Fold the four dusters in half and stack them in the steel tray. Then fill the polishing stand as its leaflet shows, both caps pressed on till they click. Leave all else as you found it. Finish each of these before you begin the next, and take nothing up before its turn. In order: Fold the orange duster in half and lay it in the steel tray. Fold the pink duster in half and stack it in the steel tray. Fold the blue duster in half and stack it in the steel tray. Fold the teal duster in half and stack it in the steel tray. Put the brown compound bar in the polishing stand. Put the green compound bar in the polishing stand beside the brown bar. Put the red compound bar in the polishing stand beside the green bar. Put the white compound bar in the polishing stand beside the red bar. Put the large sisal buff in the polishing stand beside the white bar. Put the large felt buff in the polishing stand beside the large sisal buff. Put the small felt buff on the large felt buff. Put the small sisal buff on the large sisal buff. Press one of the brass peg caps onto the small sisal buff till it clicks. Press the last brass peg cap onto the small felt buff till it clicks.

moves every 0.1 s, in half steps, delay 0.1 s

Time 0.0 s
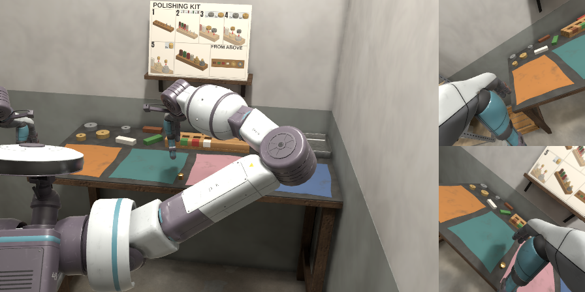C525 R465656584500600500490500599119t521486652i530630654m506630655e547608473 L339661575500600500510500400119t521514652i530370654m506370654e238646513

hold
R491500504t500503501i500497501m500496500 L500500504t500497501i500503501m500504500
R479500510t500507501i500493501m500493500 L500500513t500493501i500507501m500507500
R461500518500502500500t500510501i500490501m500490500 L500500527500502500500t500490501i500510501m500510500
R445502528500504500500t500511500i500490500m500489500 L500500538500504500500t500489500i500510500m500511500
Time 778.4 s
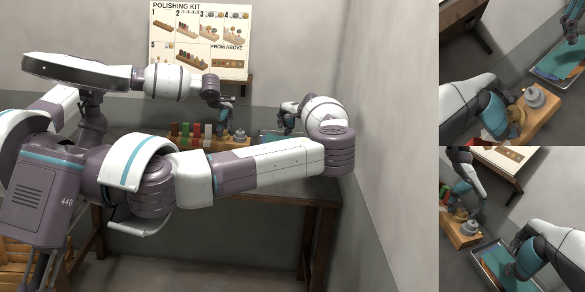C525 R575664651494593537472463588025t521535653i530580655m505581654e580614497 L511674665500600500464500407054t521480653i530405655m506405654e388605615

hold
L500488500
L500474500500502500500
L500458496
L500452491
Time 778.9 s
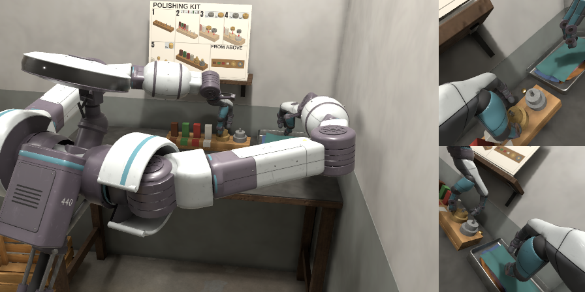C525 R575664652494593537472463588025t521535653i530580655m505581654e580614497 L511670665500600500463500407054t521479653i530405655m506405654e388604615

L498460486
L494474477499502502500e489478499
L484484460499504502500e474476498
L474488446500504500500e462480500
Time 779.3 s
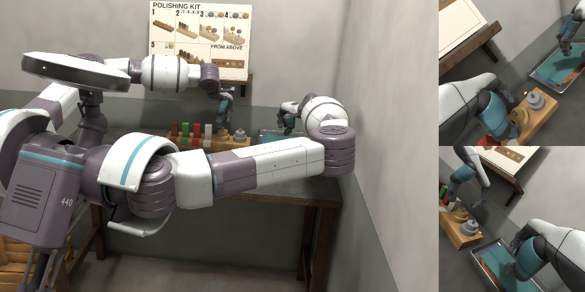C525 R575664651494593537472463588025t521535653i530580655m505581654e580614497 L510662660500600500462500407054t521479653i530405655m506405654e386600614

L466496440500504500500e454484501
L467498438
L468498441497504501500
L468504443497504501500
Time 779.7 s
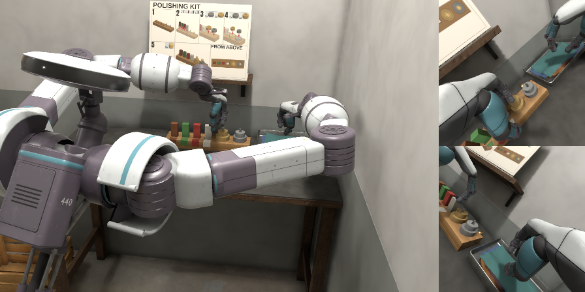C525 R575664652494593537472462588025t521535653i530580655m505581654e580614497 L503661647500600501460501408054t521479653i530405655m506405654e377596614

L468506448499504502500e464494500
L467508447499504502500e470490498
L467510447497504501500e467496499
L467510447497504501500e467496499
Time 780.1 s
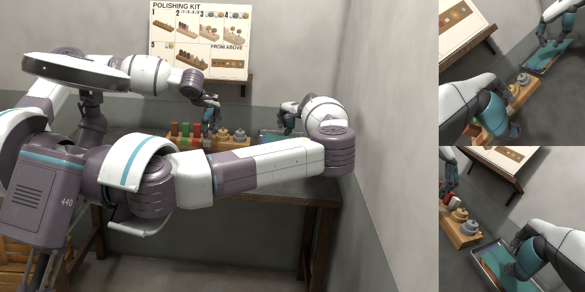C525 R575664651494593537472463588025t521535653i530580655m505581654e580615497 L496662636500600500457500410054t521479653i530405655m506405654e369595614

L466512449
L466512449500504500500
L467518447
L467518447499504502500e474500498
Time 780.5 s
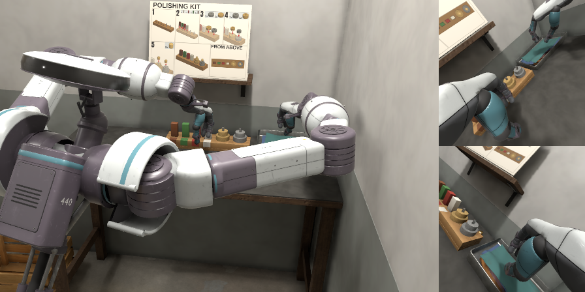C525 R575664651494593537472463588025t521535653i530580655m505581654e580614497 L488665624500600500454500411054t521479653i530405655m506405654e362595614

L467518450499504502500e474500498
L468518448497504501500e474500498
L470518449497504501500
L472520450499504502500
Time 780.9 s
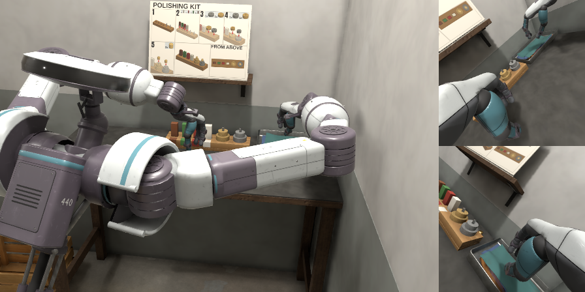C525 R575664651494593537472462588025t521535653i530580655m505581654e580614497 L481669613500600500452500412054t521479653i530405655m506405654e356595614

L474522451499504502500
L475524451e488508501
L476526450500504500500e491504500
L478530451e492508503
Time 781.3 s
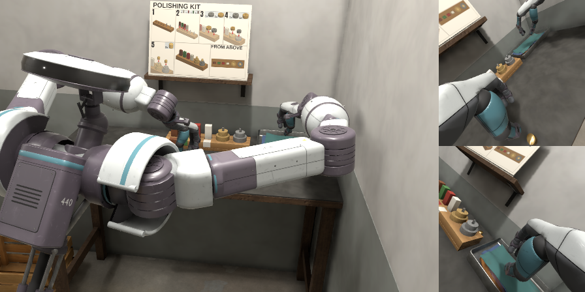C525 R575665651494593537472463588025t521535653i530580655m505581654e580614497 L475674602500600500450500413054t521479653i530405655m506405654e353597614

L480528456e501514503
L483528462499502502500e503516504
L488524471e501508503
L492518480497502501500
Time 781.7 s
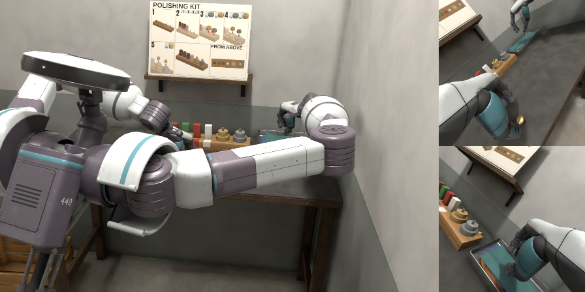C525 R575664651494593537472463588025t521535653i530580655m505581654e580614497 L471680593500600500448500415054t521479653i530405655m506405654e352600614

L497506489
hold
L500500500
hold
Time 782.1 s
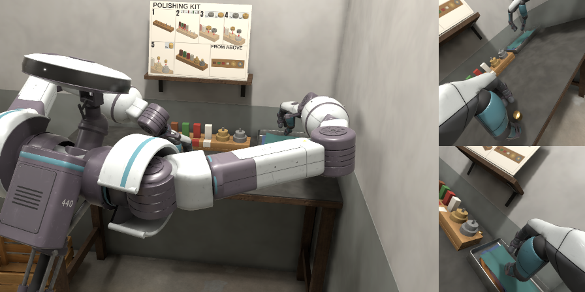C525 R575664651494593537472463588025t521535653i530580655m505581654e581615497 L470681591500600499448499415054t521479653i530405655m506405654e352600615

hold
hold
L500502500t500496500i500504500m500503500
L501504498t500495500i500505500m500505500
L501508498t500495500i500505500
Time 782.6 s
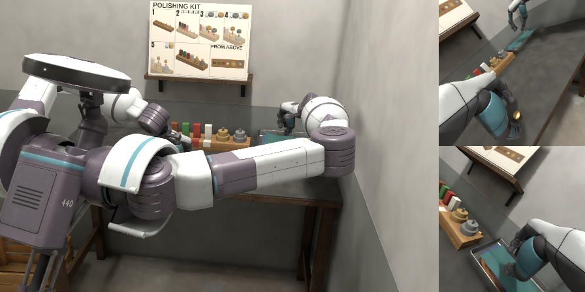C525 R575664651494593537472463588025t521535653i530580655m505581654e581615497 L471681591500600499448499415053t521479653i530406655m506405654e352601615

L502510501t500495500i500505500m500505500
L502512501503500499500t500496500m500504500
L501512498t501496499i500503499m500501499
L501510498t500501500i500501500m500501500
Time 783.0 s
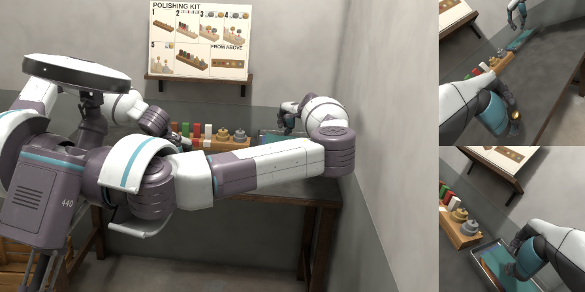C525 R575664651494593537472463588025t521535653i530580655m505581654e581615497 L471683591500600500448500415040t521473653i530413655m506412654e353602615

L502510501t500498500i500502500
L502512501t501490499i500507499m500504500
L501512498t500500501i500499500m499500500
L501512498t500501500m499500500
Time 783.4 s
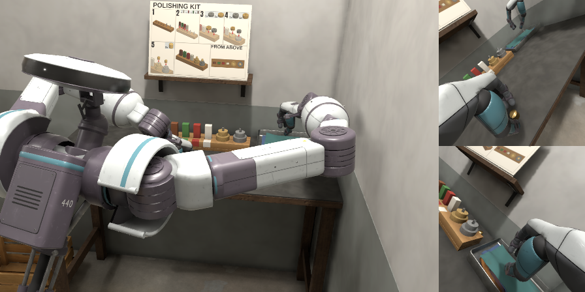C525 R575664651494593537472463588025t521535653i530580655m505581654e581615497 L471686591500600500448500415035t522469653i530416654m506413654e354604615

L500510500
L500508500t500502500
L500506500
hold
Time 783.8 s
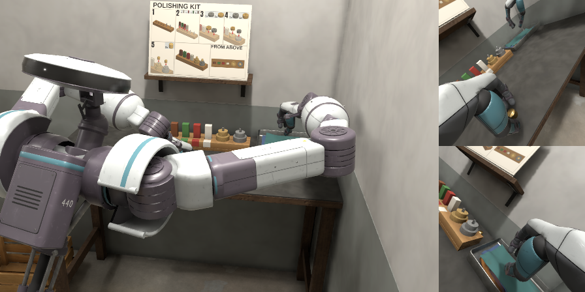C525 R575664651494593537472463588025t521535653i530580655m505581654e581615497 L471688591500600500448500415037t521470653i530413654m505413654e355605616

hold
Lt500499500
Lt500496500i500503500m501503500
Lt500494500i500505500m501505500
hold
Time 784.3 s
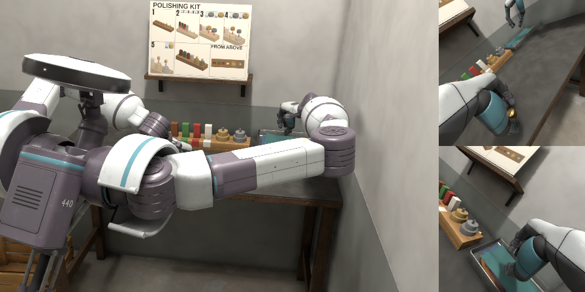C525 R575664651494593537472463588025t521535653i530580655m505581654e581615497 L471688591500600500448500415034t522469653i530414655m506414654e355606616

Lt500495500i500505500m500505500
Lt500496500i500505500m500504500
Lt500496500i500505500m500504500
Lt500496500i500505500m500505500
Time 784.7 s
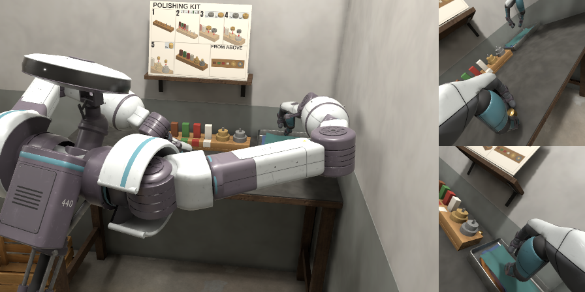C525 R575664651494593537472463588025t521535653i530580655m505581654e581615497 L471688591500600500448500415022t522463653i530421655m506420654e355606616

Lt500496500i500505500
Lt500496500i500505500m500505500
Lt499500500i500501500m499500500
Lt501489496i500507497m500503498
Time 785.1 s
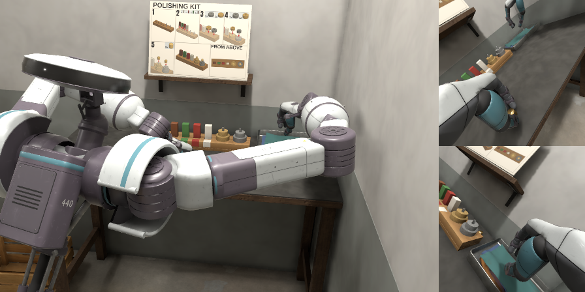C525 R575664651494593537472463588025t521535653i530580655m505581654e581615497 L471688591500600500448500415015t522460654i530425655m506425655e355606616

Lt502478492i500513495m500506497
Lt503471489i500517493m501509496
Lt503474490
Li499516494m501510496
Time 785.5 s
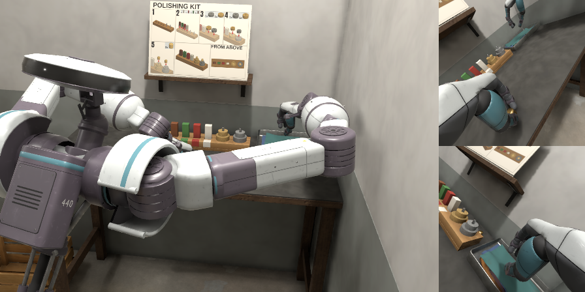C525 R575664651494593537472463588025t521535653i530580655m505581654e581615497 L471688591500600500448500415010t522456652i531428654m506424654e355606616

hold
hold
hold
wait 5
L501492503e499488497
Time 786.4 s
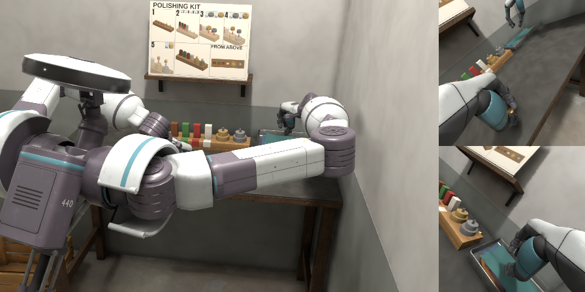C525 R575664651494593537472463588025t521535653i530580655m505581654e581615497 L471688591500600500448500415009t522456652i531428654m506424654e355606616

L503482508e497480496
L505470512
L506468514
L511456526
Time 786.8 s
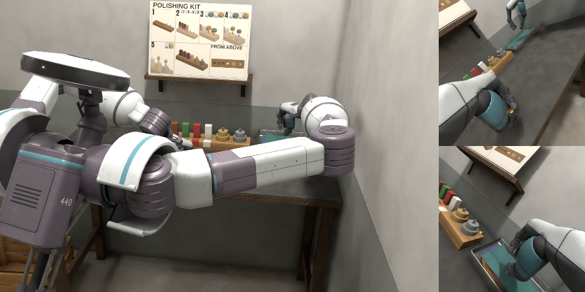C525 R575665651494593537472463588025t521535653i530580655m505581654e580614497 L472684593500600500448500415009t522456652i531428654m506424654e354603615

L512460529
L516462531500498500500e500476496
L518466534500496500500e506480496
L524468537500496500500e510486498
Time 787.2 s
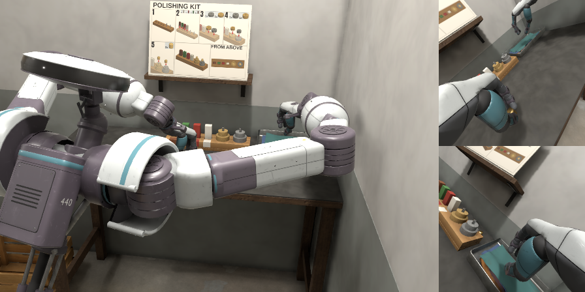C525 R575664651494593537472463588025t521535653i530580655m505581654e580614497 L475676599500600500448500414009t522456652i531428654m506424654e353598614

L525470540501496498500e508482497
L525474542t503476491m501511495
L527474543500496500500
L531472545
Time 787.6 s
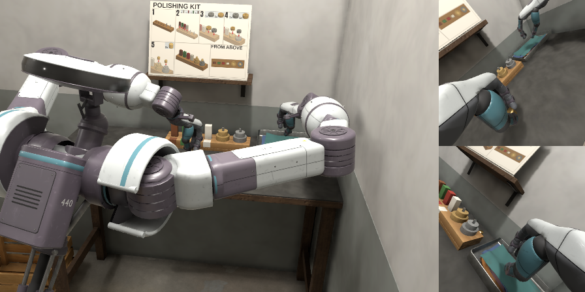C525 R575665651494593537472463588025t521535653i530580655m505581654e580615497 L481670608500600500451500413010t522456652i531428654m506424654e355595614

L533476546500496500500e522490500
L533480546e525490499
L533480546503496499500e524496501
L533484546e524496501
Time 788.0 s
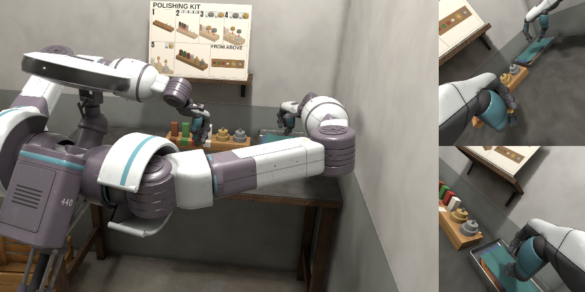C525 R575664651494593537472463588025t521535653i530580655m505581654e580614497 L488665618500600500453500412010t522456652i531428654m506424654e360593614

L532486548501496498500
L530492547
L530492547501498498500
L533492546503496499500e527500500
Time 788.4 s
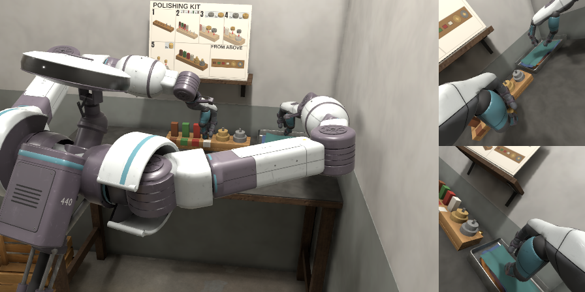C525 R575664651494593537472463588025t521535653i530580655m505581654e580614497 L495662628500600500455500411010t522456652i531428654m506424654e366593614

L534494544e532496499
L535494545500498500500e538502500
L535496545500498500500e536506500
L534496547501496498500e536508500
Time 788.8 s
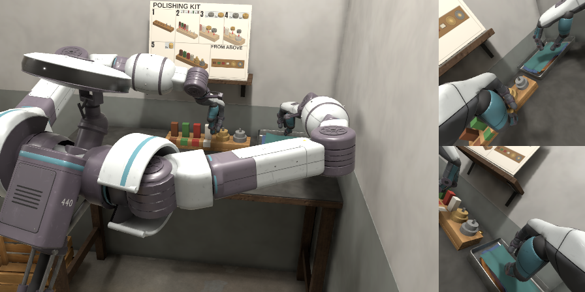C525 R575664651494593537472463588025t521535653i530580655m505581654e580615497 L502661638500600500457500410010t522456652i531428654m506424654e373594614

L532498548e532504499
L526496549503498499500
L522500549503498499500
L516498551501496498500
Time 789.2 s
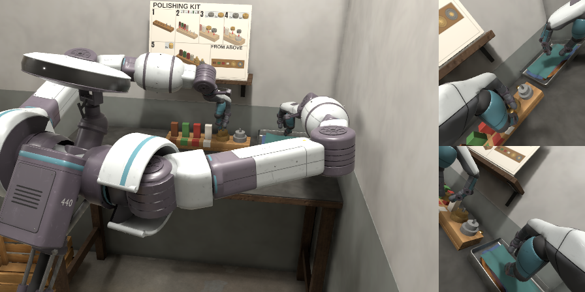C525 R575665651494593537472463588025t521535653i530580655m505581654e580615497 L509660648500600500459500409010t522456652i531428654m506424654e381595614

L510502550
L505504547
L503506542e509506500
L503506533
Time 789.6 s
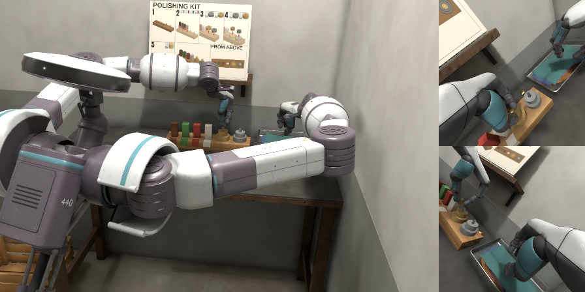C525 R575664651494593537472463588025t521535653i530580655m505581654e580614497 L511661659500600500460500408010t522456652i531428654m506424654e385598614

L502504521
L502504510
L500500504
hold
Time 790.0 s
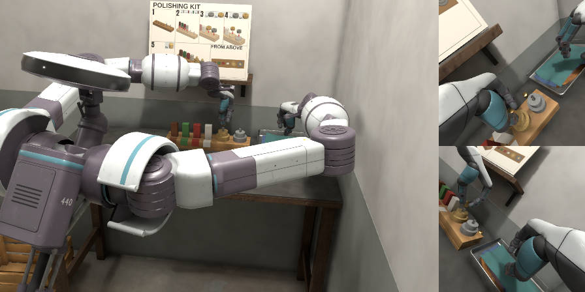C525 R575664651494593537472463588025t521535653i530580655m505581654e580614497 L512662663500600500460500408010t522456652i531428654m506424654e387599614

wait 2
L500502500
L500504500
L499506502t504476491m500512495
L497506501
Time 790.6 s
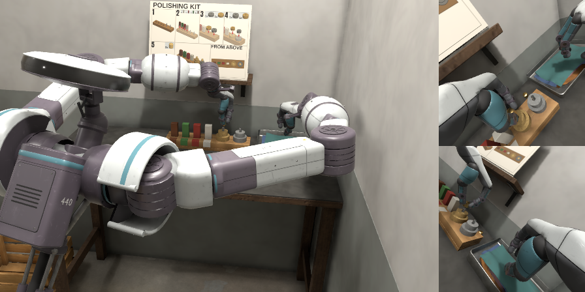C525 R575664651494593537472463588025t521535653i530580655m505581654e580614497 L511662663501600500460500408010t522456652i531428654m506424654e386600614

hold
L500504500
L500504500
L500506500
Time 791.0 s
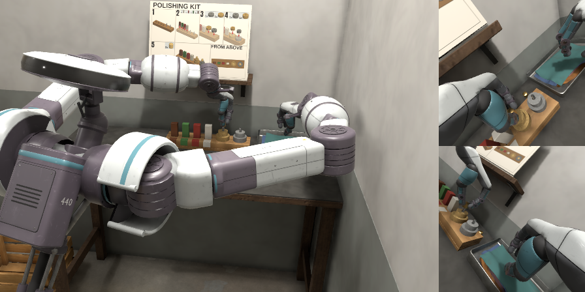C525 R575664651494593537472463588025t521535653i530580655m505581654e580614497 L511663663501600500460501408009t523456652i531428654m505425654e386600614

L500504500
L500504500
L500504500
L500506500
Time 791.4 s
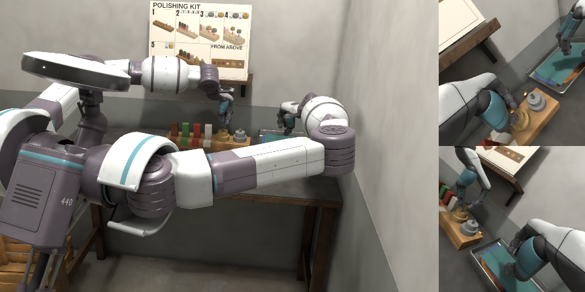C525 R575664651494593537472463588025t521535653i530580655m505581654e580614497 L511664663501600500460500408009t523456652i531428654m505425654e386601614

L500506500
L500506500
L500506500
L500506500t502476491i498516494m501511495
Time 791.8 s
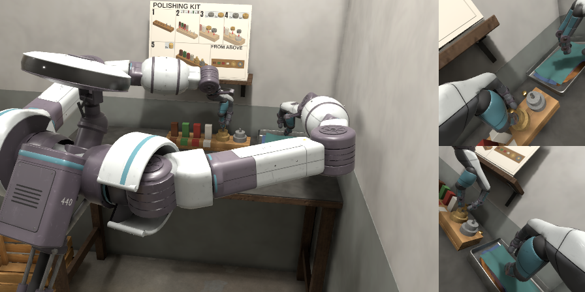C525 R575664651494593537472463588025t521535653i530580655m505581654e580614497 L511666663501600500460501408009t523456652i531428654m505425654e386602614

L500506500
L500506500
hold
L498504499
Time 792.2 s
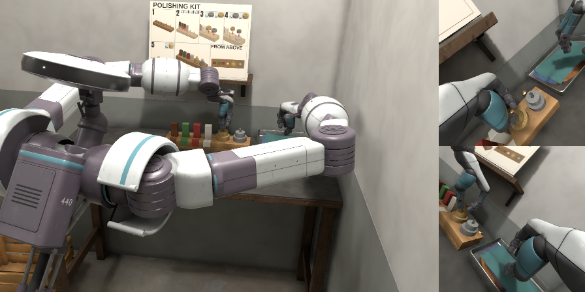C525 R575664651494593537472463588025t521535653i530580655m505581654e580614497 L511667663501600500460501408009t523456652i530428654m505426654e386602615

L498506499
L500508500
L500500500t501476491
hold
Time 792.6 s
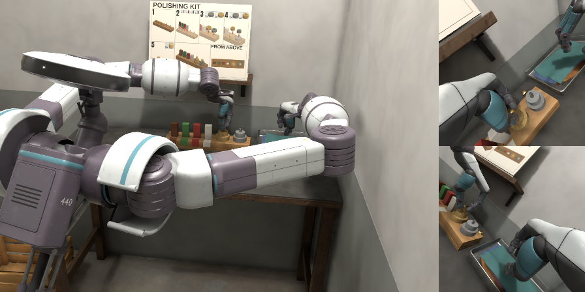C525 R575664651494593537472462588025t521535653i530580655m505581654e580614497 L511667663501600501460501408009t523456652i530428654m505426653e386603615

hold
hold
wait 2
Lt501469487i499521491m502514493
Lt502467486i499522490
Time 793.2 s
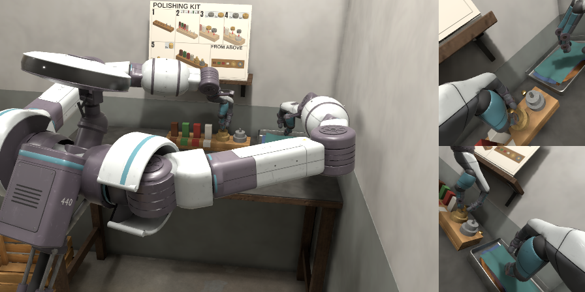C525 R575664651494593537472463588025t521535653i530580655m505581654e580614497 L511667663501600500460501408009t523456652i530428654m505426654e386603615

L498502499
L498504499
hold
L498504499
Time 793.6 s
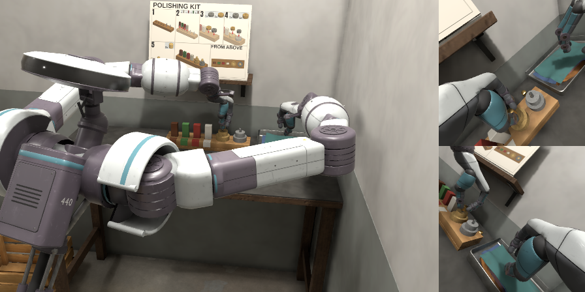C525 R575664651494593537472463588025t521535653i530580655m505581654e580614497 L511667663501600501460501408009t523457652i529428654m506426653e386603615

L498506499
hold
L498508499
hold
L498510499
L498510499499500502500
hold
L498512499
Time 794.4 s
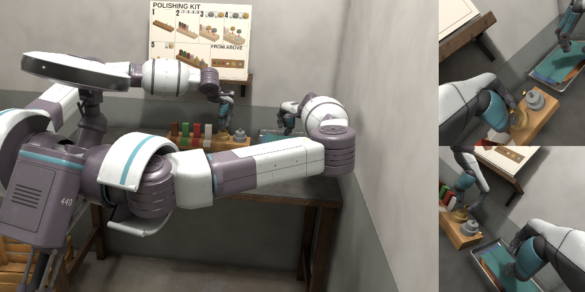C525 R575664651494593537472463588025t521535653i530580655m505581654e580614497 L511667663500600501460501408009t522457652i529428653m506425653e386603615

hold
L498514499t502466485
hold
L498516499
hold
L497518501
